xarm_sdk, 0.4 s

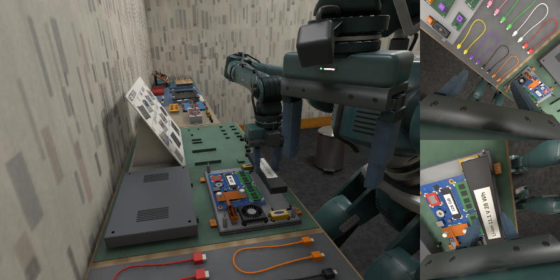R 343 -10 76, 0 0 -100, -100 1 0, 41. L 398 326 266, 0 0 -100, 49 -87 0, 90. Base. Camera 570 576 407, -12 -92 -37, -99 15 -5
right.set_servo_cartesian([343.2, -10.2, 75.7, -180.0, -0.3, -90.4])
right.set_gripper_position(318)
left.set_servo_cartesian([398.0, 326.3, 265.9, 179.9, 0.0, 29.3])
left.set_gripper_position(695)
base.move(0.0, 0.0, 0.0)

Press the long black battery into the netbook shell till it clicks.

right.set_servo_cartesian([341.2, 4.6, 46.5, -179.9, 0.0, -90.3])
right.set_gripper_position(243)
left.set_servo_cartesian([398.0, 326.0, 266.0, 179.8, 0.0, 29.3])
base.move(0.1, 0.1, 0.0)
